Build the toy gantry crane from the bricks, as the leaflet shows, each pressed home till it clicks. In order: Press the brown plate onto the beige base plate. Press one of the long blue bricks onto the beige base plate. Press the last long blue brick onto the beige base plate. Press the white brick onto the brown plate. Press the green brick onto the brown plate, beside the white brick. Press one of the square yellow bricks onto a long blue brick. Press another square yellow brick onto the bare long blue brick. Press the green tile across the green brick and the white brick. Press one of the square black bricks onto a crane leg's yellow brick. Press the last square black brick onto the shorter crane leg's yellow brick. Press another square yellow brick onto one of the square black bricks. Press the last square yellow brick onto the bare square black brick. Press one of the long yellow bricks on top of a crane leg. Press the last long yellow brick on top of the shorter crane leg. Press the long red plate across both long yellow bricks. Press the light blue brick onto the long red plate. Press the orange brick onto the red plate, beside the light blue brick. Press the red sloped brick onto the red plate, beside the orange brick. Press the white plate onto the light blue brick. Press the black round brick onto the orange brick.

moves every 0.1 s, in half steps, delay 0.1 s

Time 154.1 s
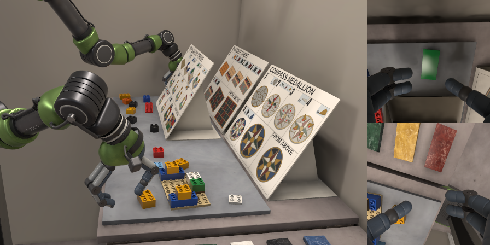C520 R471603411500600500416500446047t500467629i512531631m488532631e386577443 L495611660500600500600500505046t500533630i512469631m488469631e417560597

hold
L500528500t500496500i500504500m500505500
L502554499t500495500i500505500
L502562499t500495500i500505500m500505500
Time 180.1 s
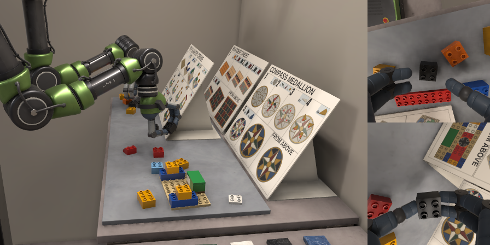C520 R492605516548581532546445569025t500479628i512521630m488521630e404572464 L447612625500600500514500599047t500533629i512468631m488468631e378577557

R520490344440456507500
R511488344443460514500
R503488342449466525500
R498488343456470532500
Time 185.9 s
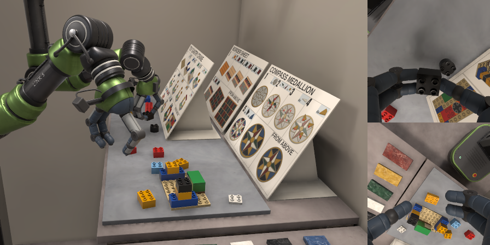C520 R465579421500600500422500562047t500467629i512531630m488532631e384577446 L472607541497600499569502573025t500521627i512479630m488479630e385577556

L546488351498530501500
L546488351498530501500
L544486352498530501500
L544486352496532500500
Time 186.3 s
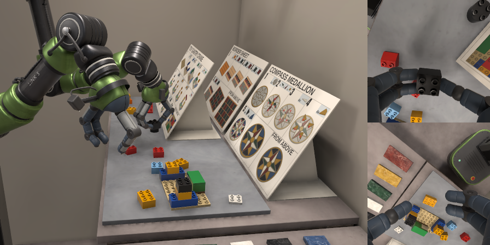C520 R464579420500600500421500561047t500467629i512531630m488532631e384577446 L479605519497600499579503561025t500521627i512479630m488479630e395575549

L544486352496532500500
L543488355498530501500
L543488357498530501500
L541492366498528501500
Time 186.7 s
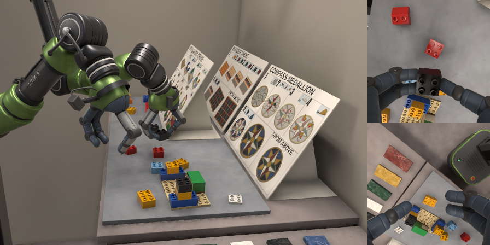C520 R464579420500600500421500561047t500467629i512531630m488532631e384577446 L487603489495600500590505543025t500521628i512479630m488479630e411568532

L534502389497524499500
L527512415497518499500
L515518448497514499500
L507518474
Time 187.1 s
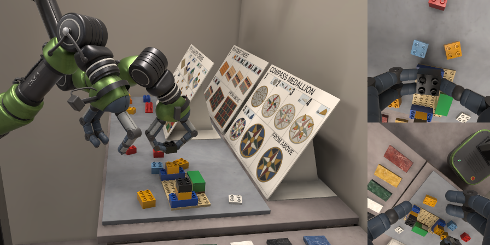C520 R464579420500600500421500561047t500467629i512531630m488532631e384577446 L493603471495600500595505531025t500521628i512479630m488479630e416563524

L500514493
hold
Lt500483491i500517491m500517491
hold
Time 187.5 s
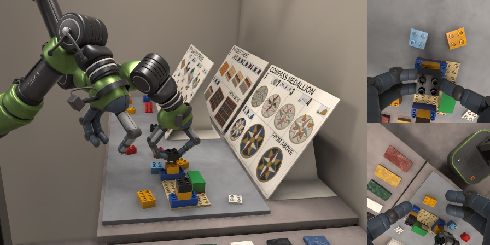C520 R464579420500600500421500561047t500467629i512531630m488532631e384577446 L494606468494600499596505527025t500521628i512479630m488479630e418562522

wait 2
L499498503
R498498504
L499498506
R496498505 L498498504
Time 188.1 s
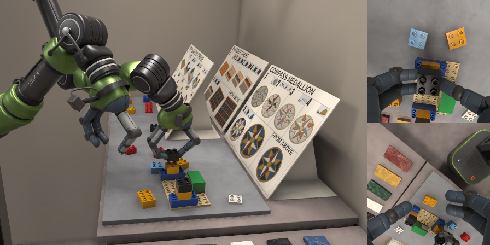C520 R464579420500600500421500561047t500467629i512531630m488532631e384577446 L494606468495600499596505527025t500521628i512479630m488479630e417562522

hold
hold
hold
L500508500499504498500
L501518497498508497500
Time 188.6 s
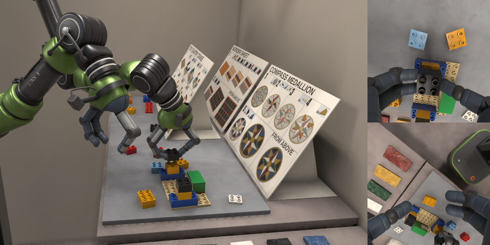C520 R464579420500600500421500561047t500467629i512531630m488532631e384577446 L494606468495600499596505527025t500521628i512479630m488479630e417562522

L500520500498508497500
L498516501
hold
L497506502
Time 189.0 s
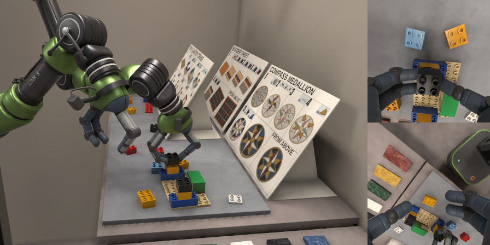C520 R464579420500600500421500561047t500467629i512531630m488532631e384577446 L494609468496600499597504523025t500521628i512479630m488479630e417562523

L497512502
L497522502
L495524503
hold
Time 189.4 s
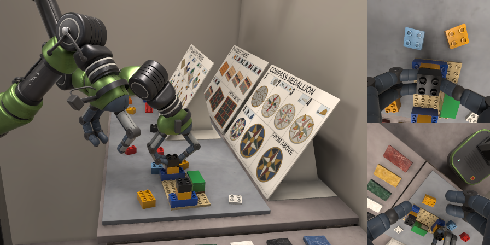C520 R464579420500600500421500561047t500467629i512531630m488532631e384577446 L494610468497600498597504523025t500521628i512479629m488479629e416563523

R501500502 L498510504
L499500503
hold
L498500501
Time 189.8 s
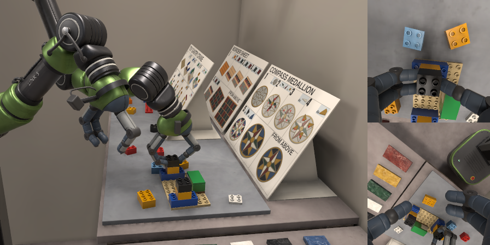C520 R464579420500600500421500561047t500467629i512531630m488532631e384577446 L494611468497600498597504523025t500521627i512479629m488479629e416563523

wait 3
L498498501t500487495i500513494m500513494
Lt500495498i500505498m500505498
L498496501t500501500i500499500m500499500
L498494501t500502500i500498500m500498500
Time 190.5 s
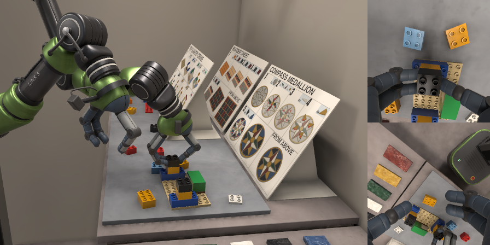C520 R464579420500600500421500561047t500467629i512531630m488532631e384577446 L494610468496600499597504523026t500522628i512479629m488479630e416563523

R498498501 L498480501t500503500i500497500m500497500
L497464507500498500500t500503500i500496500m500496500
L488452529500492500500t500509501i500492500m500491500
R499498506 L478452559500484500500t500507501i500493501m500493501
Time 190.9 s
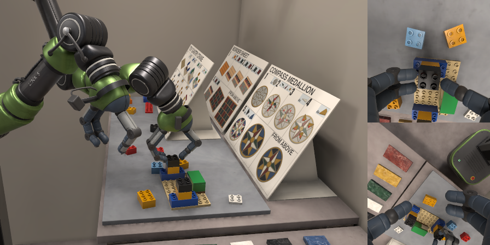C520 R464579420500600500421500561047t500467629i512531630m488532631e384577446 L494607468496600498597504524033t500526628i512475630m488475630e417562523

R504504518500502500500 L465468595500476500500
R515512535500504500500 L456486622502470499500
R529524562500506500500 L450500638502468499500t500501500m500499500
R543534584500508500500 L450504642502468499500i500499500
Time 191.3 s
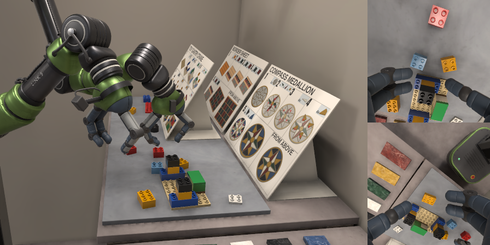C520 R466581425500600500422500563047t500467629i512531630m488532631e384577446 L487602487498600498592503540046t500532629i512469631m488469631e408570534

R554544605500510500500 L448506643502468499500
R563550619500510500500 L448508643501468502500
R566554628499512498500 L448508643501466502500
R567554630501512497500 L448508643503466501500
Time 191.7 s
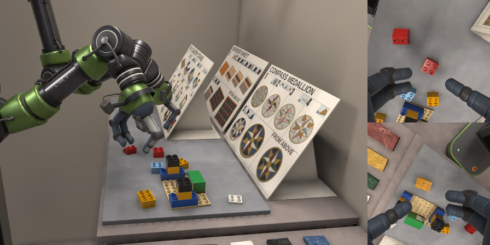C520 R477590445499600499426500567047t500467629i512531630m488532631e390576449 L479603512498600497582503557047t500532629i512468631m488469631e397575547

R566554631502512499500 L447506642503466501500
R567554630502512499500 L447506642502468499500
R566554628502512499500 L447506642502468499500
R564554625502512499500 L449508641503468501500
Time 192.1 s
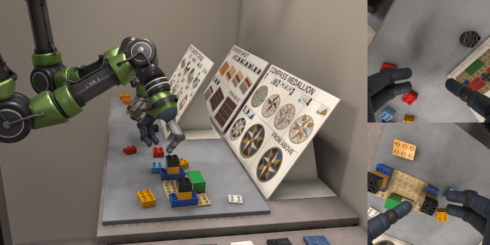C520 R488598465500600499431500572047t500467629i512531630m488532631e398575453 L472604534499600497571503571047t500533629i512468631m488469631e387577554

R556554611502510499500 L449508641503466501500
R546552589502510499500 L449506641504466500500
R529548557 L449506641504466500500
R516538530501504497500 L448506639504468500500
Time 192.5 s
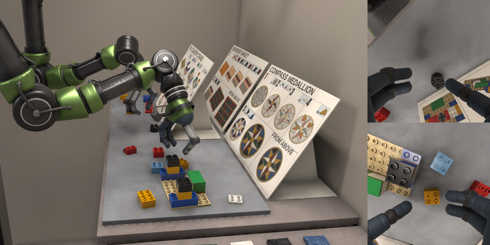C520 R499608483499600500436500577047t500467629i512531630m488532631e410571461 L463605559500600498555502584047t500533629i512468631m488469631e374577559

R505524511 L448506639503468501500
L448506639503468501500
L450508635503468501500
L453510629504470500500
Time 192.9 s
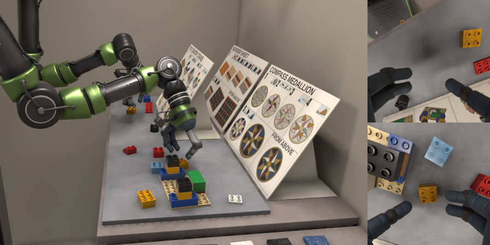C520 R500612486500600500436501577047t500467629i512531630m488532631e412570463 L455606584500600498538502593047t500533629i512468631m488469631e367576556

L461518607504474500500
L469524583504478500500
L481528552503486501500
L489524528503492501500
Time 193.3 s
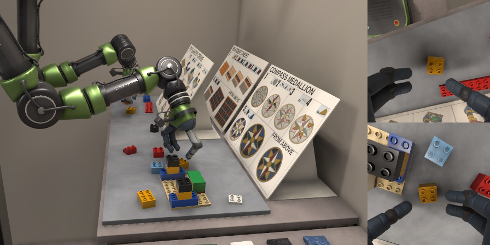C520 R500612486500600500436500577047t500467629i512531630m488532631e411570463 L448609602500600499523501597047t500533629i512468631m488469631e368576553

L496516509503496501500
hold
hold
hold
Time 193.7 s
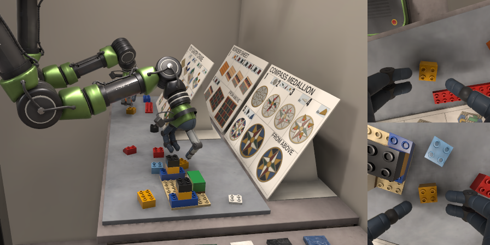C520 R500612486500600500436501577047t500467629i512531630m488532631e411570463 L448612604500600500520500598047t500533629i512468631m488469631e368576552

hold
hold
R498500497
L498498497
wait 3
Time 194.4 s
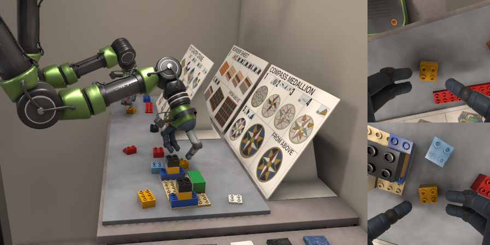C520 R500612486500600500436500577047t500467629i512531630m488532631e411570463 L448612604500600500520500598047t500533629i512468631m488469631e368576552

R499522498t500504501i500496501m500496500
R499544498501498502500
R497550499t500505500i500495500m500495499
R497538499500498500500t500505500i500495500m500495500
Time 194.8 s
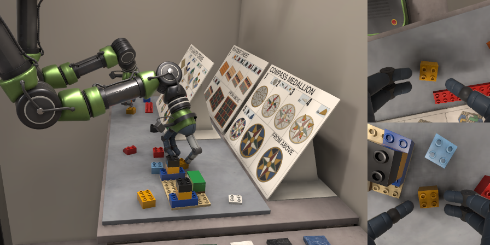C520 R500618486500600500436500577040t500471630i512528631m488528631e411570463 L448612604500600500520500598047t500533629i512468631m488469631e368576552

R497522499t500505500i500495500m500495500
Rt500505500i500495500m500495500
Rt500505500i500495500m500495500
Rt500505500i500495500m500495500
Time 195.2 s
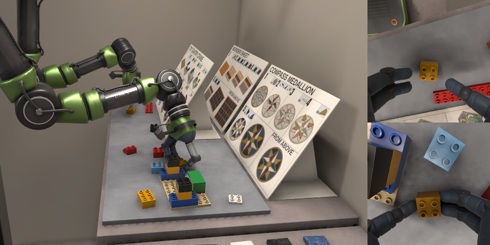C520 R500621486500600500436500576030t500476630i512523631m488523631e411570462 L448612604500600500520500598047t500533629i512468631m488469631e368576552

Rt500501500i500499500m500499500
Rt500509495i500494497m500494497
Rt500516490i500488494m500488494
R499496498t500521485i500483491m500484491
R499482498t500520487m500484492
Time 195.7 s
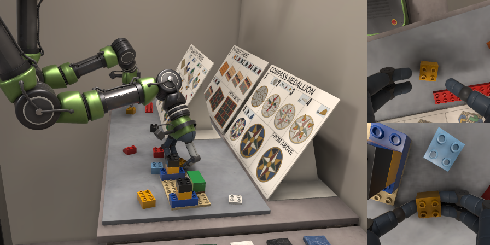C520 R500621486500600500436500576026t500478629i512522631m488522630e411570462 L448612604500600500520500598047t500533629i512468631m488469631e368576552

R498462497500502500500i500483492m500483492
R500436488500510500500t500518490
R498414475500518500500
R501402445500526500500
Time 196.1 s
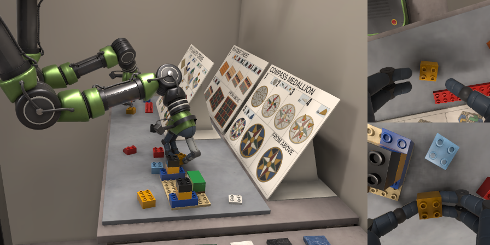C520 R500616485500600500437500578025t500480627i512522630m488522630e411570463 L448612604500600500520500598047t500533629i512468631m488469631e368576552

R502406414500530500500
R504428382498532501500
R503452361498532501500
R502474352498532501500
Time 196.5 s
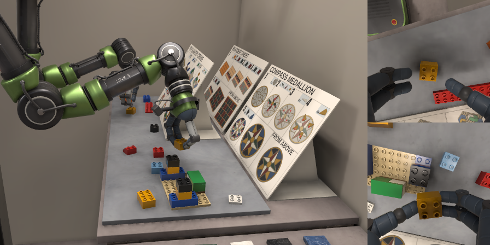C520 R500600472500600500451500587025t500480627i512522630m488522630e414569460 L448612604500600500520500598047t500533629i512468631m488469631e368576552

R502488352498532501500
R503500369498530501500
R503510387498526501500i500482491
R502520423497518499500
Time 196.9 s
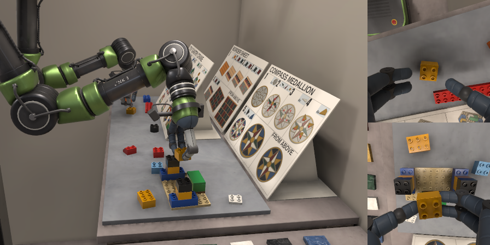C520 R501597445499600500470500596025t500480627i512522630m488522630e415570451 L448612604500600500520500598047t500533629i512468631m488469631e368576552

R500526455497512499500
R498520482
R497510492500504500500
hold
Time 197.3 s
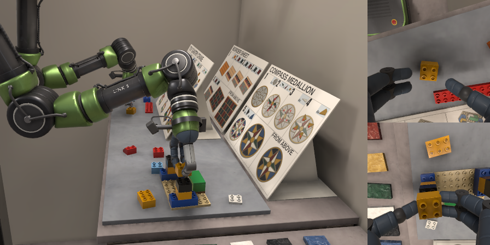C520 R501601437499600499477501597025t500480627i512522630m488522630e415570450 L448612604500600500520500598047t500533629i512468631m488469631e368576552

hold
R498498501
Rt500517491m500482491
hold
R498498501
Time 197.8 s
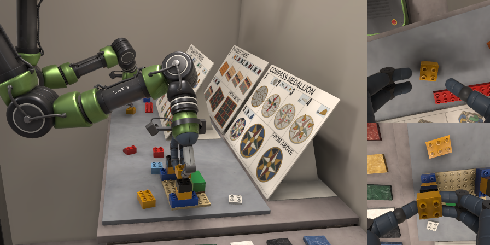C520 R501601436499600499478501598025t500480627i512522630m488522630e415570449 L448612604500600500520500598047t500533629i512468631m488469631e368576552

R498498501
hold
hold
R503508501507498503500 L499524498t500496500i500505500m500505500
R504518502510496505500 L500546500
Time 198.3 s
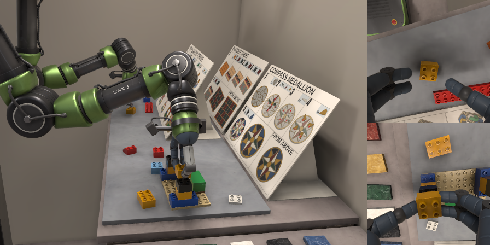C520 R501601437499600499478501598025t500479628i512521630m488521630e415570449 L448612604500600500520500598047t500532629i512468631m488469631e368576552

R503520501510496505500 L499552498t500496500i500505500m500505500
R500516500507498503500 L499540498t500496500i500505500m500505500
L497522499499500498500t500496500i500505500m500505500
R497506499 Lt500496500i500505500m500505500
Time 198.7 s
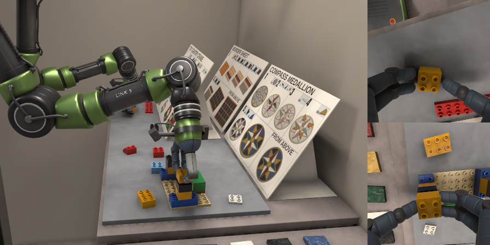C520 R502604437496600505476495597025t500479628i512521630m488521630e416569449 L448620604500600500520500598036t500527629i512475630m488475631e367576552

R496512500 Lt500496500i500505500m500505500
R496522500 Lt500496500i500505500m500505500
R496526500 Lt500500501i500501500m500501500
Lt500492496i500505497m500505497
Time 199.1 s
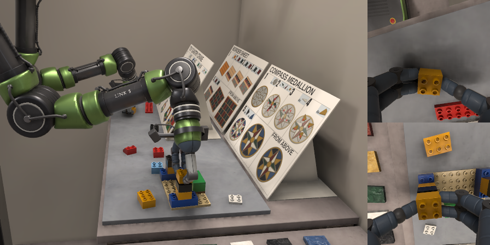C520 R502605437497600505476495597025t500479627i512521629m488521629e416569449 L448621604500600499520500598028t500524630i512479631m488479631e366576552

R497516499t500519488i500484493m500484493 Lt500484490i500511494m500511494
R497508499 Lt500478486i500516492m500516492
R497506499 Lt500480488
R497506499 Li500516492m500517492
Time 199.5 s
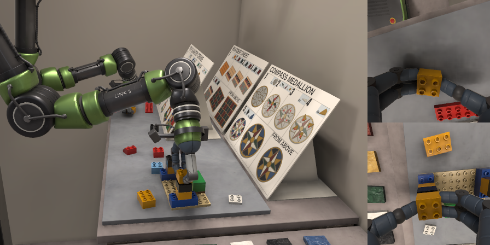C520 R502605437497600505476495597025t500480626i512521629m488521629e416569449 L448621604500600500520500598025t500521627i512479630m488479630e366576552

R497506499
Lt500482490
hold
R497504499
R497498499
R497492499
R497490499
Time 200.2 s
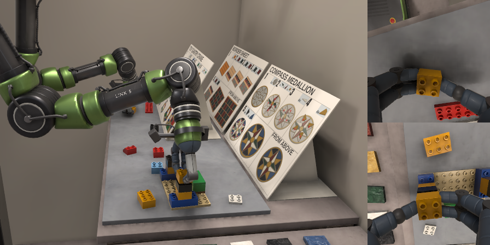C520 R502605437497600505476494597025t500480626i512521630m488521629e416569449 L448621604500600500520500598025t500521627i512479630m488479630e366576552

hold
hold
hold
hold
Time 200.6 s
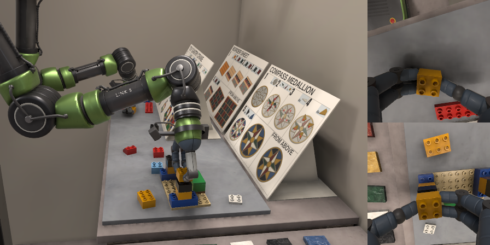C520 R502604437496600505476494597025t500480626i512522630m488522630e416569449 L448621604500600500520500598025t500521627i512479630m488479630e366576552

Rt500519490i500483492
hold
hold
R499500498
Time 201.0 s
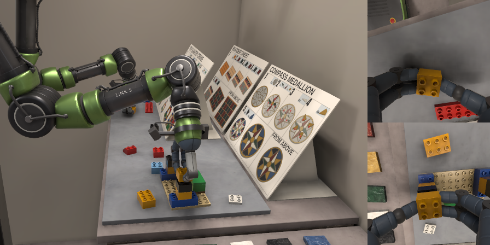C520 R502604437496600505476494597025t500480627i512522630m488521630e416569449 L448621604500600500520500598025t500521627i512479630m488479630e366576552

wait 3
R497504499
R497508499502500499500
R497508499
R497506499
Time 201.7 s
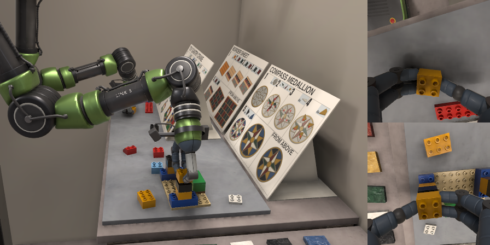C520 R502604437497600505476494597025t500480627i512522630m488522630e416569448 L448621604500600500520500598025t500521627i512479630m488479630e366576552

R496512500
R496522500
R496524500
Lt500483491i500517491m500517491
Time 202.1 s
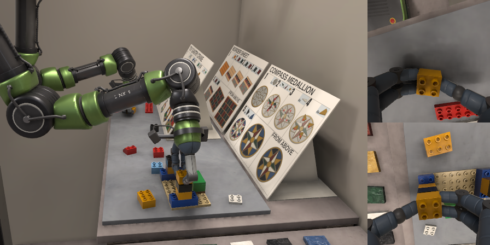C520 R502606437497600505476494597025t500480627i512522630m488522630e415570448 L448621604500600500520500598025t500521627i512479630m488479630e366576552

R497510499
R499502498
R500500500
hold
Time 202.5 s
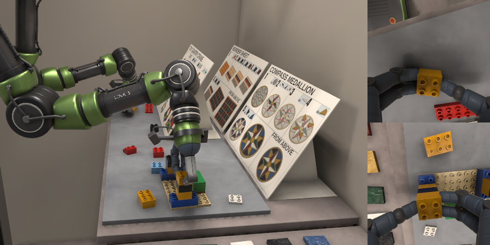C520 R502606437497600506476494597025t500480627i512522629m488522629e416569448 L448621604500600499520500598025t500522627i512479630m488480630e366576552

hold
R497502499
hold
Rt500515492i500487495m500487495 L499496498
R497500499t500505498i500495499m500495499 L499482498500502500500
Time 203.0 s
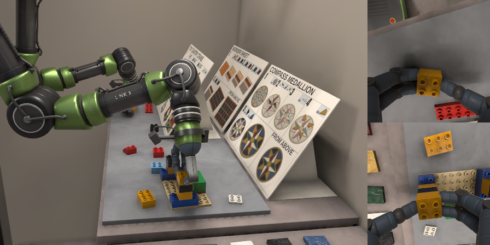C520 R502606437497600506476494597025t500480627i512522630m488522629e416569448 L448621604500600500520500598025t500522627i512479629m488480630e366576552

Rt500499500i500501500m500501500 L502466492500504500500
R497498499t500498500i500502500m500502500 L513452464500512500500
R497494499t500497500i500503500m500503500 L524450429500520500500
R497480499t500496500i500503500m500503500 L535458391498528501500
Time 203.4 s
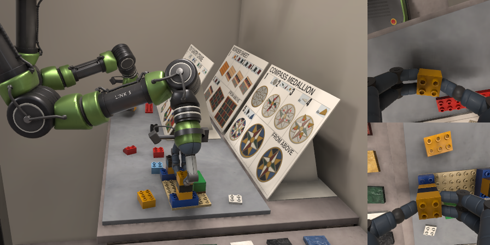C520 R502605437497600506476494597029t500477627i512523630m488523630e416569448 L449616602500600500523500597025t500522627i512480629m488480630e366576552

R495464496500504500500t500491501i500508500m500508500 L544470366497530499500
R484454475502520496500 L548476354497532499500
R470454448505538490500t500494501 L550480350497534499500
R449470411508556486500t500497501i500502500 L552480349496536500500
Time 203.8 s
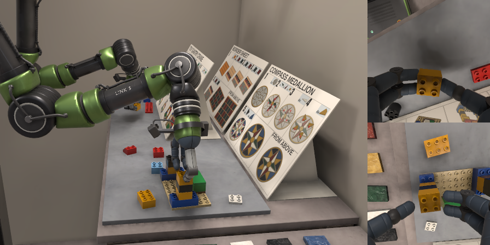C520 R501601436498600506480494598042t500470628i512530631m488530630e416569448 L456610581500600500539500592025t500522627i512480629m488480630e366576556

R434488383507568481500 L551482348496536500500
R423500366506578480500 L551480348496534500500
R420506361503582479500 L553480347496534500500
R420508361501582478500 L551480348496534500500
